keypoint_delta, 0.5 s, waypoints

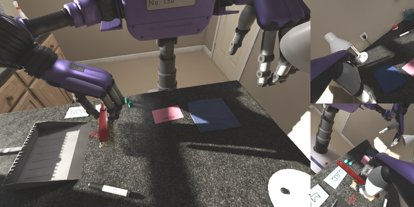R -230 429 400, 0 100 -9, 97 2 24, 30, tips 26 51 218, 36 107 219, 7 107 219, -22 107 213, -48 106 191. L 300 291 471, 0 100 0, -14 0 99, 168, tips 26 19 216, 37 -182 218, 7 -183 219, -22 -184 213, -49 -181 180. Camera 1423, -5 70 71, 100 7 0

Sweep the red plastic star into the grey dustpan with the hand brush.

R454526491520500504491498497t499533489i499482494m500491497r501494498l500501500 L500500500
